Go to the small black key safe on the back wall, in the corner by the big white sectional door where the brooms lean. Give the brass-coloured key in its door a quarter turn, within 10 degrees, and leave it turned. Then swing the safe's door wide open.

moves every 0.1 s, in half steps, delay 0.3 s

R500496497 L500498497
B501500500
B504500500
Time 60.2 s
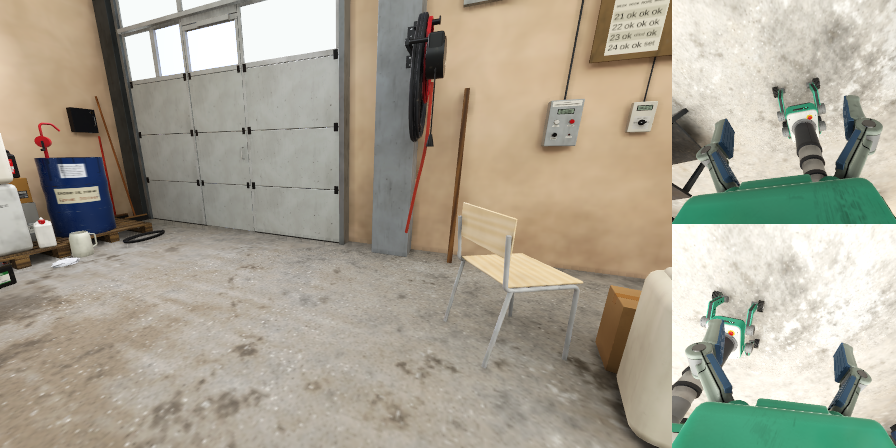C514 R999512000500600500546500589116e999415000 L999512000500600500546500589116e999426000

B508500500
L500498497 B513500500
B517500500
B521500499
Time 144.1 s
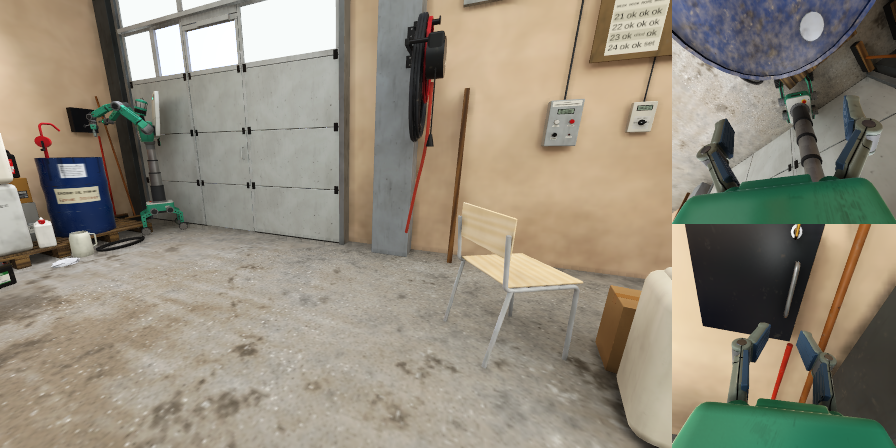C514 R000386999409500541541500591036e000344999 L000446999500600500440500580116e000361999

R445416525
R442422527
R446438526
R457452520
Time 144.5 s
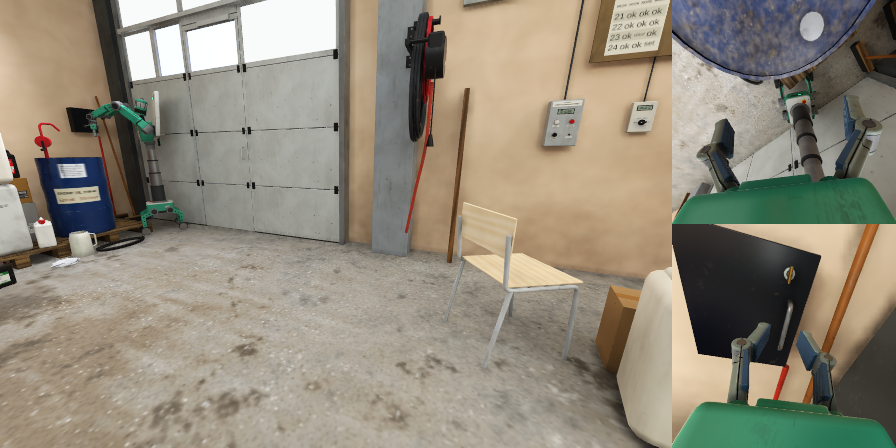C514 R000367999409500541541500591036e000345999 L000446999500600500440500580116e000361999

R472470513
R485480507
R495486504
hold
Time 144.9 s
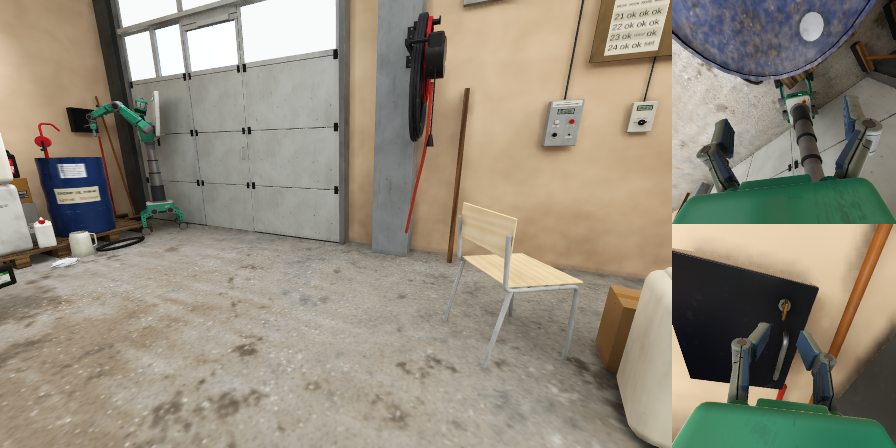C514 R000356999409500541541499591036e000352999 L000446999500600500440500580116e000361999

hold
R506496501
hold
hold
hold
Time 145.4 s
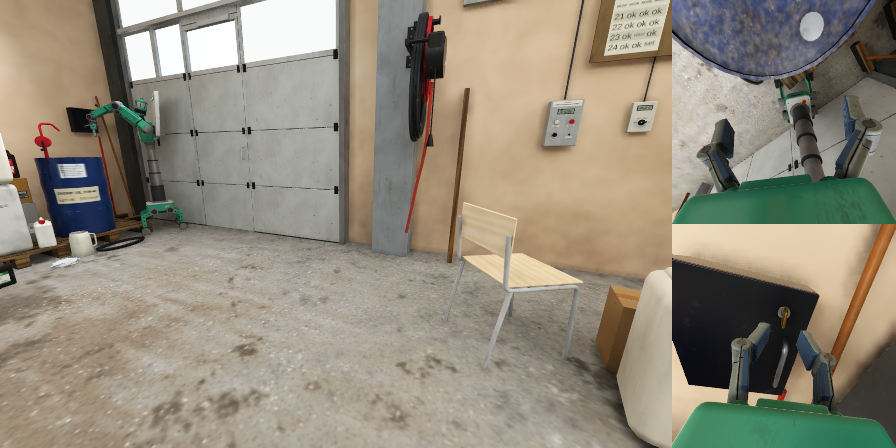C514 R000354999409500541541500591036e000355999 L000446999500600500440500580116e000361999

hold
R508496501
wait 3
R472496516498498501494
R442496533
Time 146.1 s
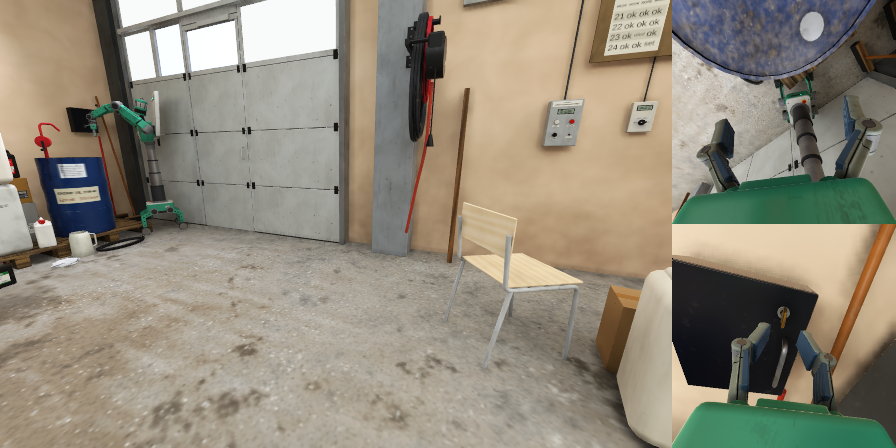C514 R000354999409500541541500591036e000355999 L000446999500600500440500580116e000361999

R436500535
R450500521
R471496512
R488494507
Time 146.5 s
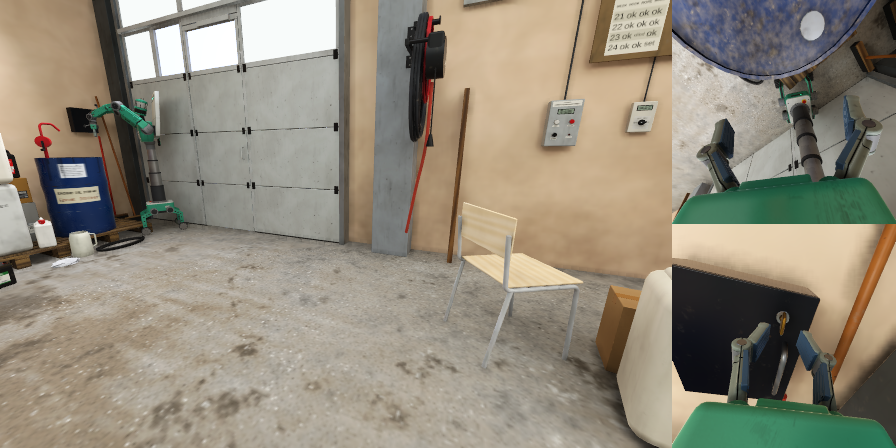C514 R000354999408500540540501592036e000361999 L000446999500600500440500580116e000361999

R501492502
hold
hold
R509496498500500500470
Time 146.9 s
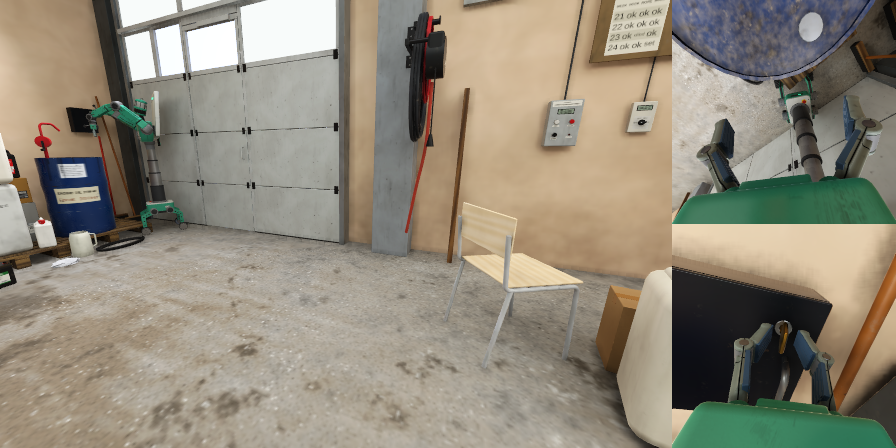C514 R000355999408500540540500592030e000373999 L000446999500600500440500580116e000360999

R508498501
hold
hold
hold
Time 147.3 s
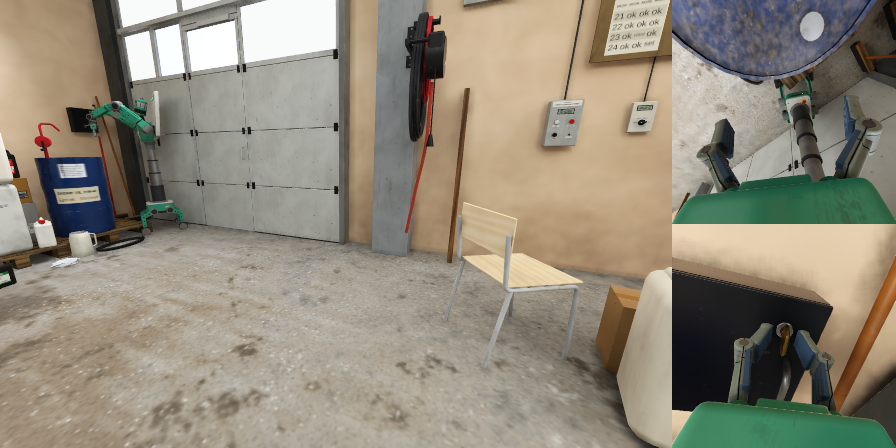C514 R000354999408500540540500592030e000374999 L000446999500600500440500580116e000360999

hold
hold
hold
hold
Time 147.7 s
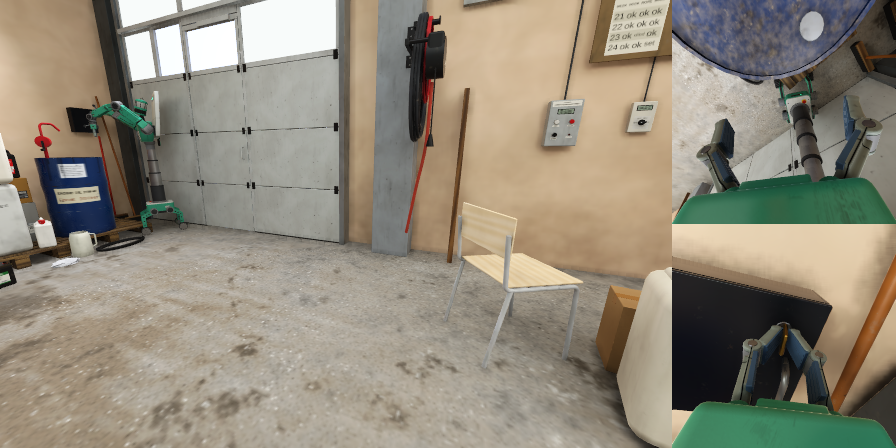C514 R000354999408500540540500592007e000374999 L000446999500600500440500580116e000360999

hold
R509496498
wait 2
R513496494507502496500
R516496492518504493500
R521496488524506488500
R524496488527508488500
R525496487528508487500
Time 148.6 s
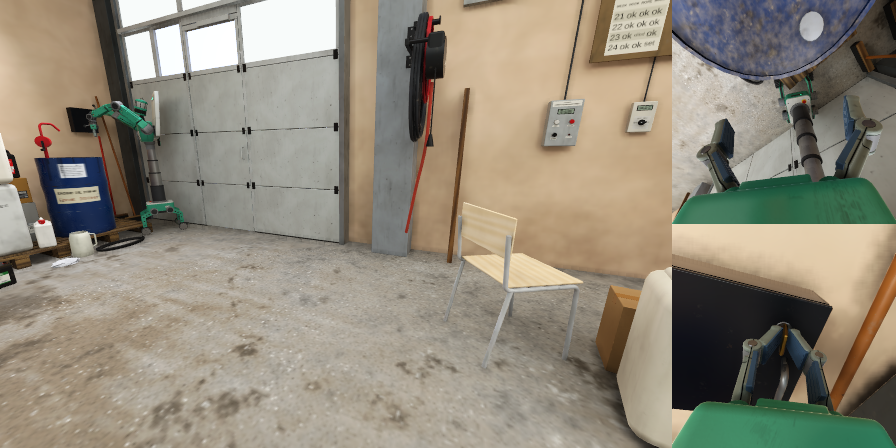C514 R000354999409500541541498591007e000374999 L000446999500600500440500580116e000361999

R522496489531506484500
R515496493536504481500
R509496498542500478500
R504496502548500473500
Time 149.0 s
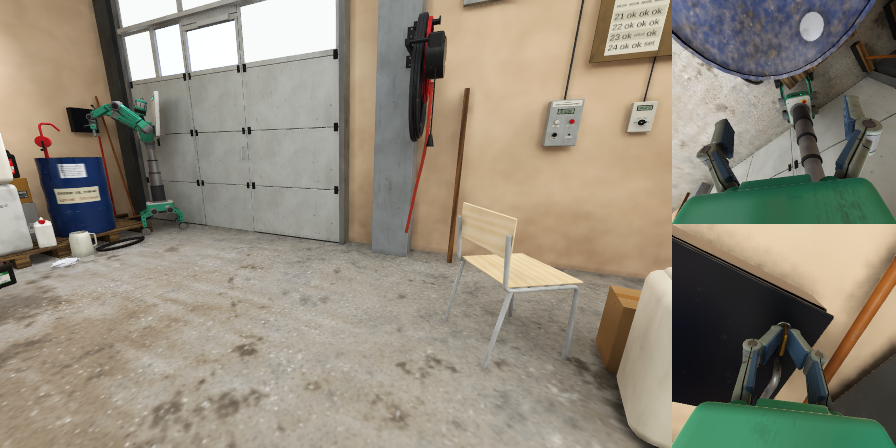C514 R000354999411500546545476586007e000374999 L000446999500600500440500580116e000360999

R505496503555500470500
R507496502561500467500
R510496502563500466500
R510494502563500466500
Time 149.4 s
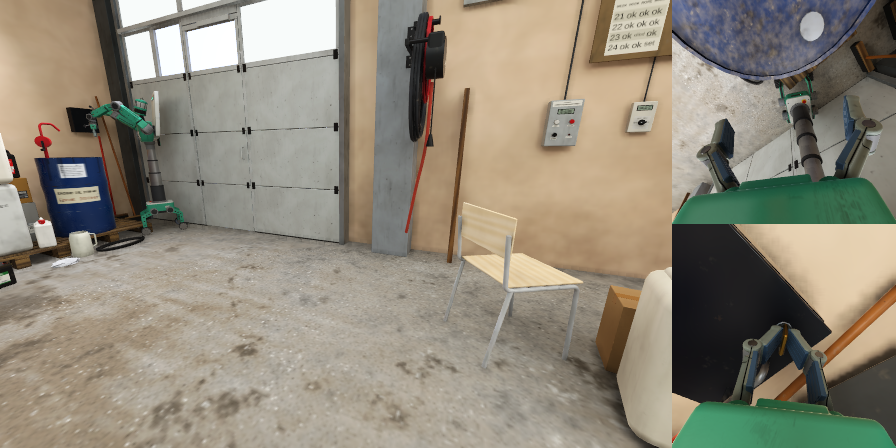C514 R000354999412500547539443573007e000373999 L000446999500600500440500580116e000360999

R510494502563500466500
R510494502558500467500
R511492504552500472500
R511492504542500478500
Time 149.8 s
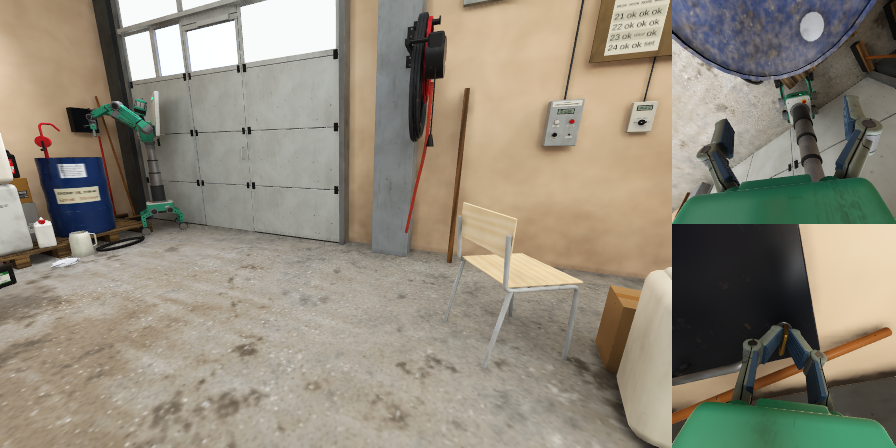C514 R000355999412500547520410538007e000372999 L000446999500600500440500580116e000360999

R511490504531500484500
R513490503516502492500
hold
hold
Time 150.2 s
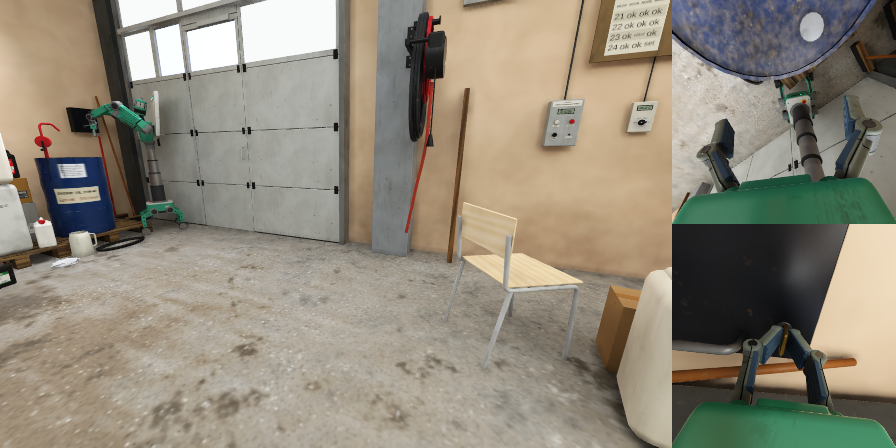C514 R000355999412501547502400505007e000370999 L000446999500600500440500580116e000360999

R511490504501500502500
hold
hold
R513490503501502502525
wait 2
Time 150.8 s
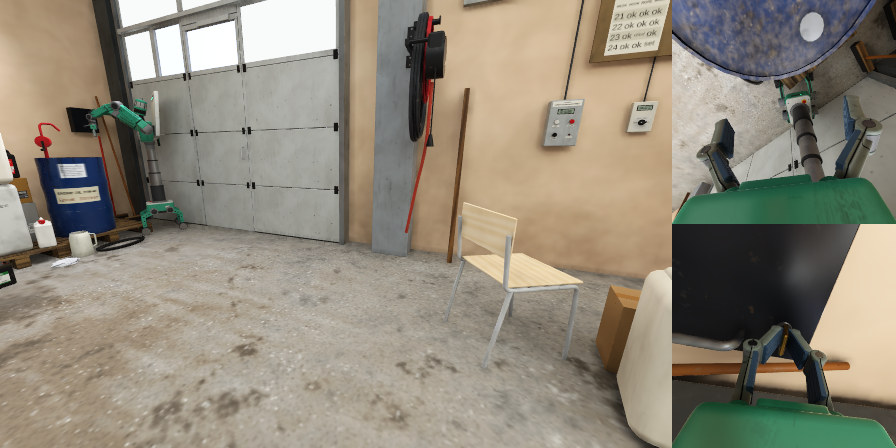C514 R000355999412501547499400500007e000370999 L000446999500600500440500580116e000360999

hold
hold
R508494501500500500500
R506498498
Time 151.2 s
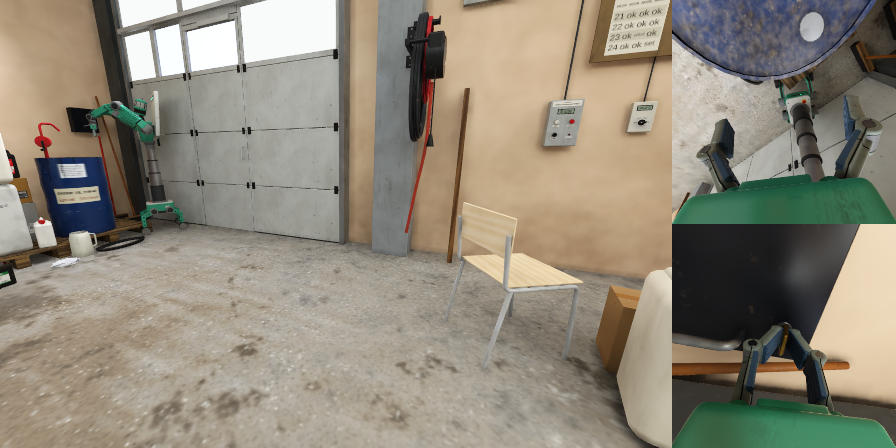C514 R000355999412501547499400500007e000370999 L000446999500600500440500580116e000360999

R516498492
R533498483497500503500
R548500476486498509500
R555506475473496515500
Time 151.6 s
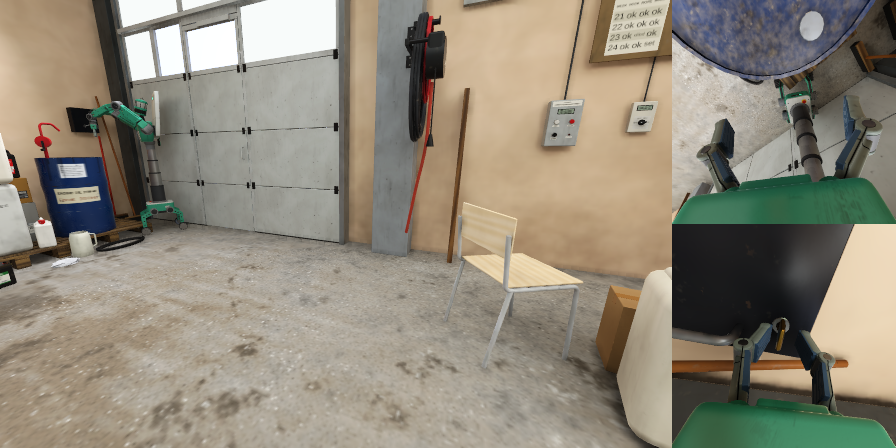C514 R000354999412500547499400500032e000370999 L000446999500600500440500580116e000360999

R544514484466494518500
R525520495464494519500
R510526502464496519500
R505528506464496519500e501494520
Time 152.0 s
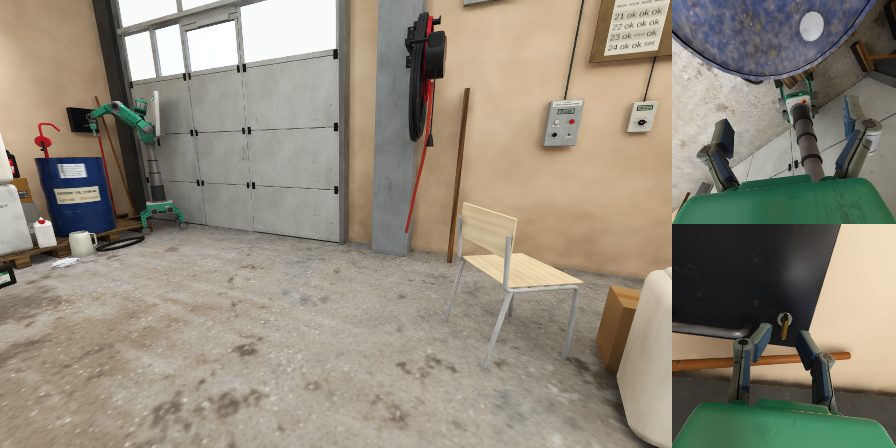C514 R000356999411500546505401509032e000363999 L000446999500600500440500580116e000360999

R507528505466494518500e504488530
R511526507466494518500e505486535
R514524504464494519500
R511524501464494519500
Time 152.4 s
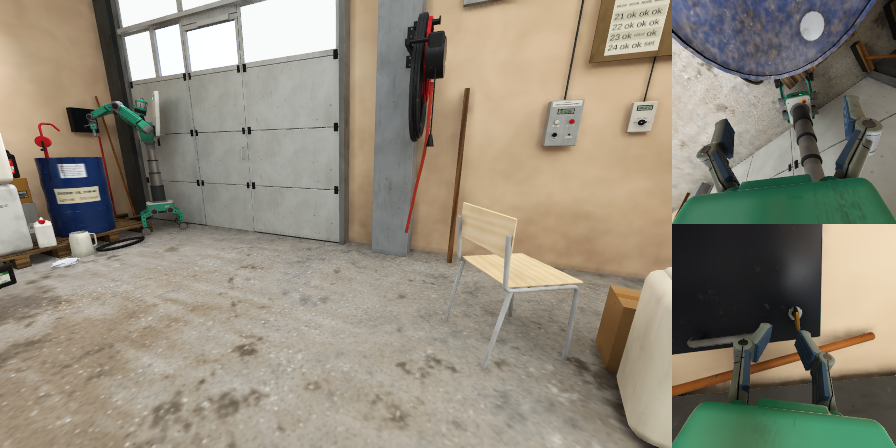C514 R000361999410499543517408534032e000359999 L000446999500600500440500580116e000361999

R510524502466494518500
R510526502467494520500
R511526504465494521500
R510526502464494519500
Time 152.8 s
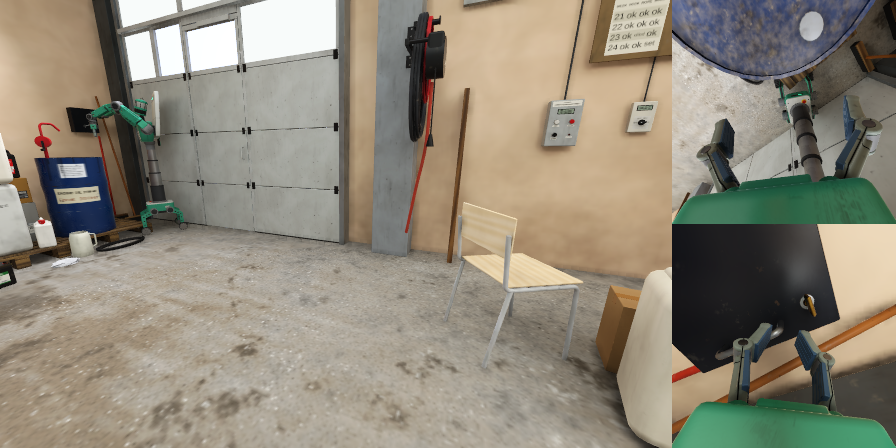C514 R000367999408497539527423557032e000355999 L000446999500600500440500580116e000361999

R510524502466494518500
R510524502466494518500
R508524504467494520500
R507526505465494521500
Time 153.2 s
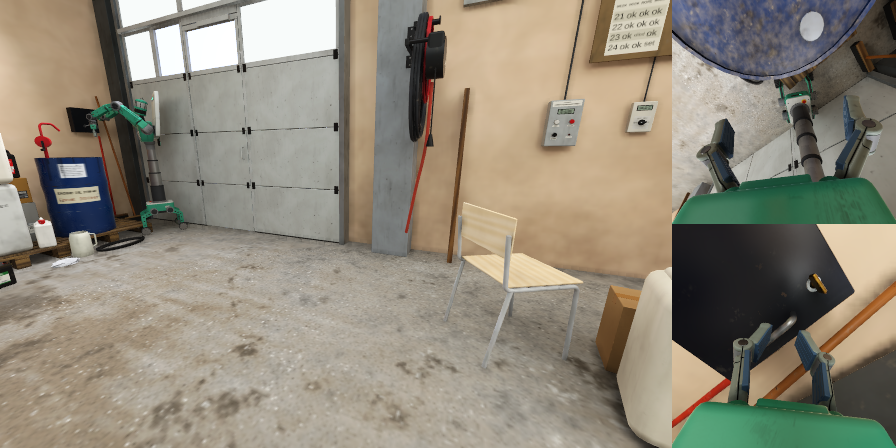C514 R000374999407494537534444575032e000352999 L000446999500600500440500580116e000361999

R502526506465494521500
R494528508466494518500
R481530511466494518500
R470530514469496518500
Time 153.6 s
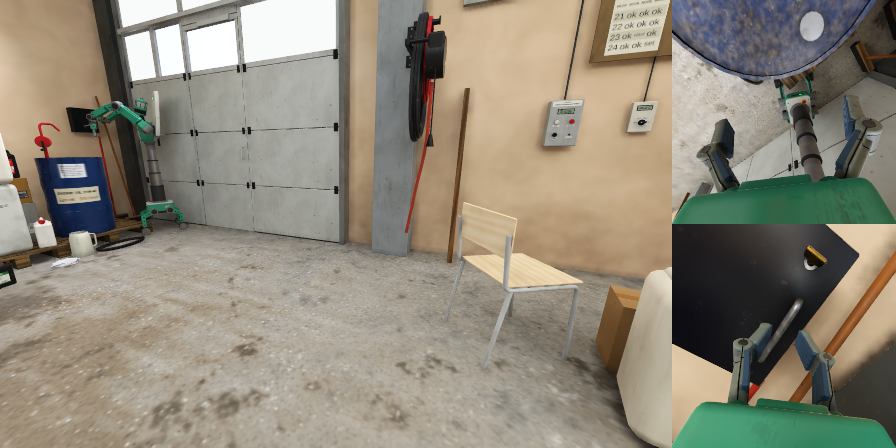C514 R000380999407490535537469588032e000352999 L000446999500600500440500580116e000361999

R463518515479496512500
R463500515
R469488513
R479488509
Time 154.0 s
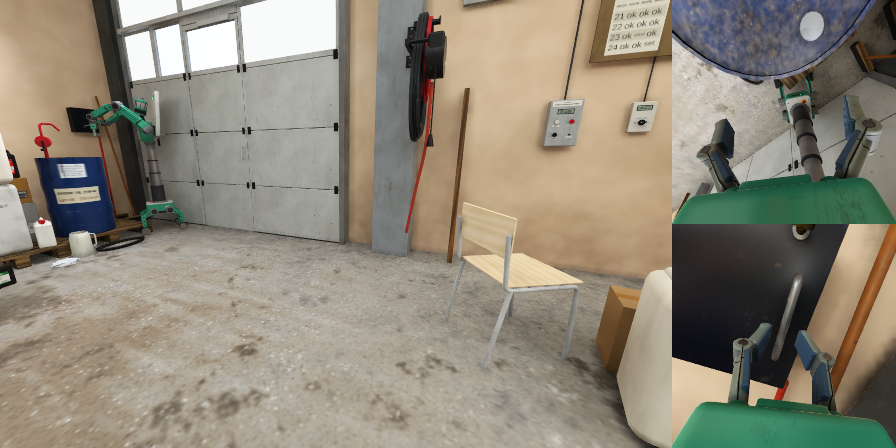C514 R000387999407487535536496593032e000359999 L000446999500600500440500580116e000361999

R493490504
hold
hold
R504496499500500500476
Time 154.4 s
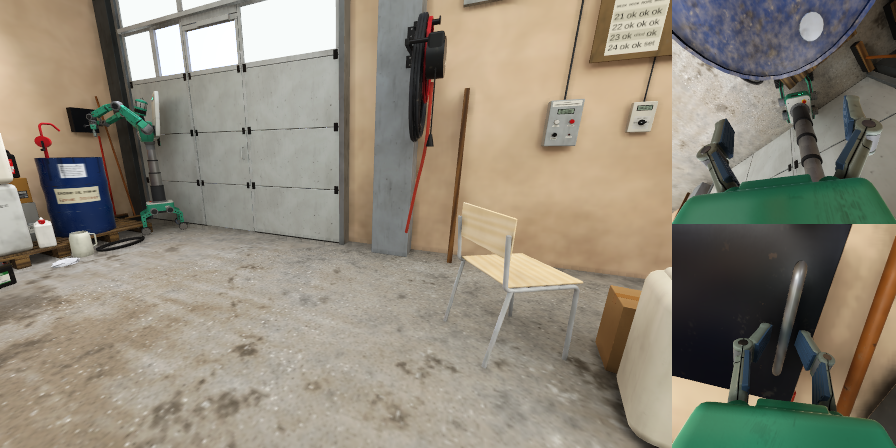C514 R000387999407486535535501594032e000364999 L000446999500600500440500580116e000361999

hold
R504496499
hold
hold
hold
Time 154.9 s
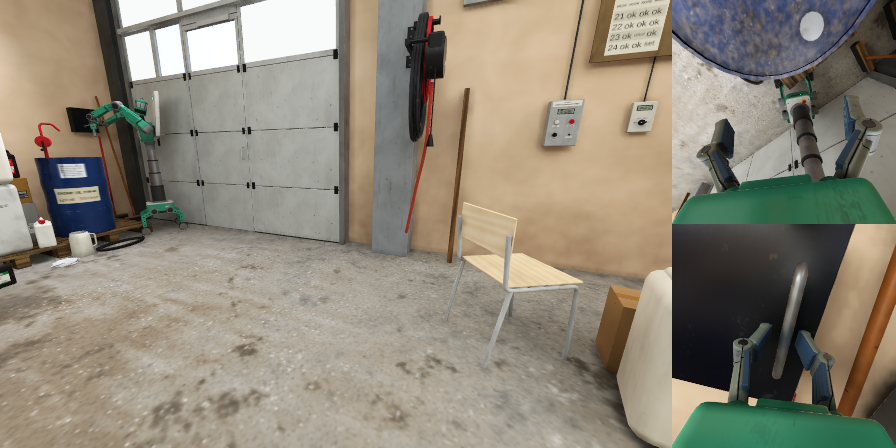C514 R000387999407486534535500594032e000365999 L000446999500600500440500580116e000361999

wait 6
R502494499
hold
hold
hold
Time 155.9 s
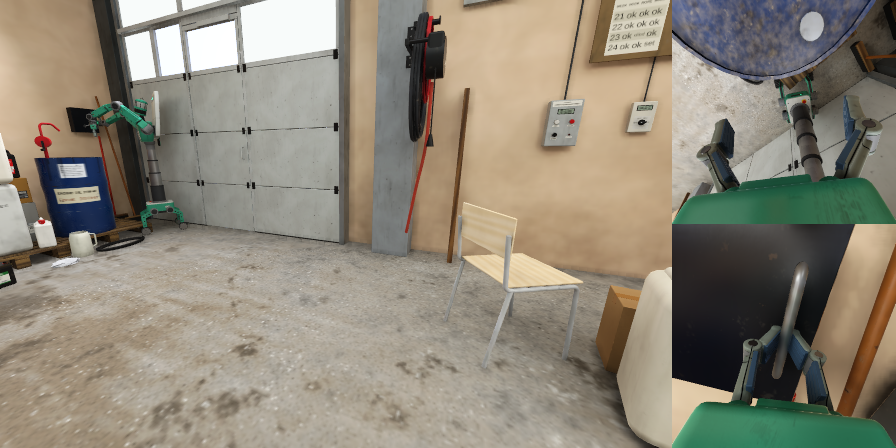C514 R000387999407486534535500594006e000365999 L000446999500600500440500580116e000361999

R519494489500502500500
R535494476500504500500
R551494458501506502500e518474477
R558494444501506502500
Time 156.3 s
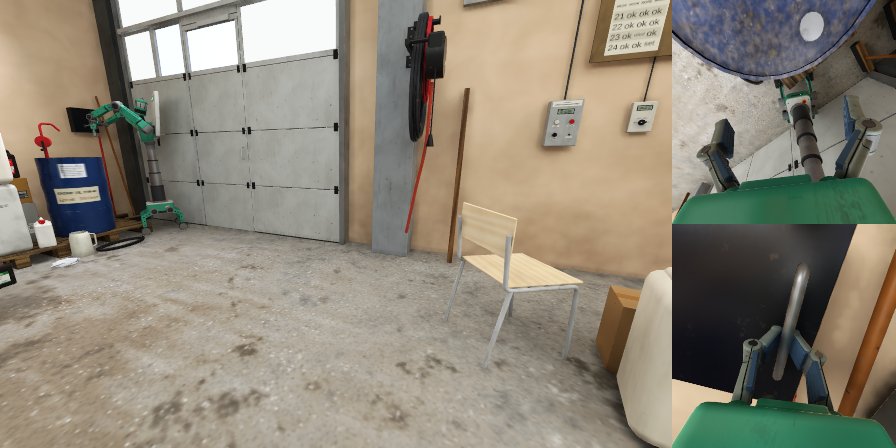C514 R000387999407486535535500594006e000365999 L000446999500600500440500580116e000361999

R560494432500508500500
R560494422500510500500
R555494413500510500500
R548496408500510500500
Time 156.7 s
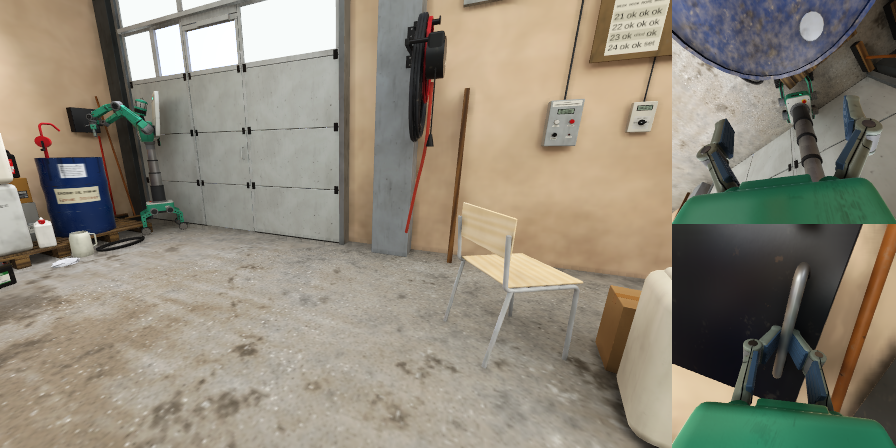C514 R000387999409486538538500592006e000358999 L000446999500600500440500580116e000360999

R540496407500510500500
R533498405500510500500
R525496401500510500500
R516498401500510500500
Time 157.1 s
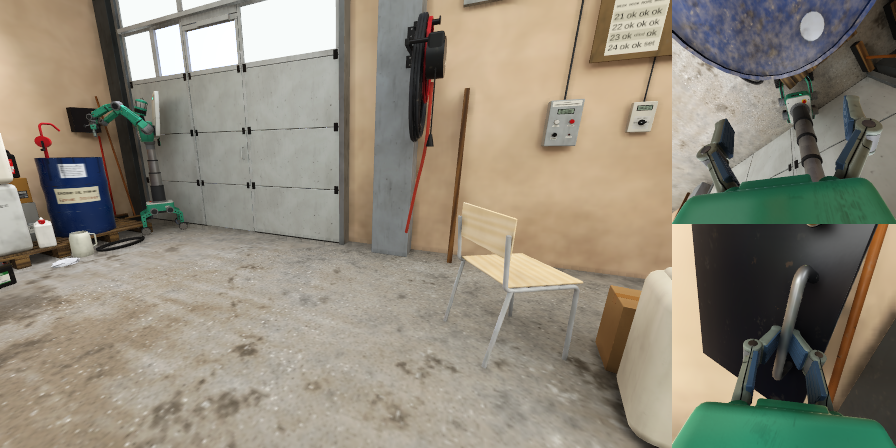C514 R000386999411486544545500589006e000352999 L000446999500600500440500580116e000361999

R508496400500508500500
R501498401500508500500
R492496403500510500500
R485496403500510500500
